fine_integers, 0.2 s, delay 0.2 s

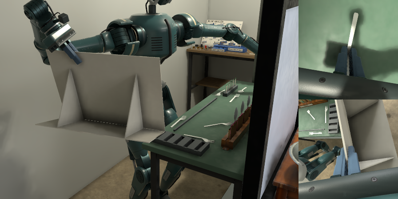R 259 -557 392, 37 46 -81, 48 -84 -26, 3. L 366 601 18, 9 -36 -93, -96 -27 1, 6. Base. Camera 1196 -1065 623, -70 62 -34, 67 74 -1
25878,-55695,39203,-26063,-5777,-6723,288,36574,60106,1819,22873,-17383,4356,637,0,0,0

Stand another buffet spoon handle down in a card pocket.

25871,-55672,39323,-26010,-5775,-6815,0,36596,59669,3650,22827,-18320,4157,0,1,-7,-4
